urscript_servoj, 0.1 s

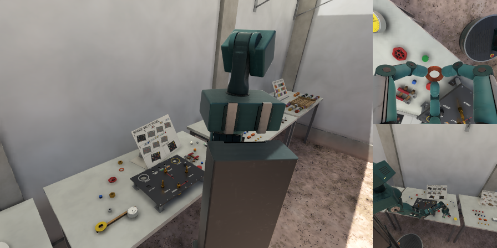R joints 16 32 78 -17 -73 -155, 583 -178 129, 1 0 -100, -75 66 0, 29, tips 0 -24 136, 20 11 136, -19 11 136. Torso joints 756. Base. Camera -522 212 899, 90 -11 -42, -10 -99 4
servoj([0.2839, 0.5640, 1.3558, -0.2909, -1.2806, -2.7064])
rq_move(205)
set_thumb([0.000, -0.024, 0.136])
set_index([0.020, 0.011, 0.136])
set_middle([-0.019, 0.011, 0.136])
set_torso([0.756])
set_base([0.000, 0.000, 0.0000])

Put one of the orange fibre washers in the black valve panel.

servoj([0.2826, 0.5700, 1.3412, -0.2927, -1.2748, -2.7035])
rq_move(230)
set_thumb([0.000, -0.022, 0.135])
set_index([0.017, 0.008, 0.135])
set_middle([-0.016, 0.008, 0.134])
set_base([-0.039, 0.000, 0.0083])
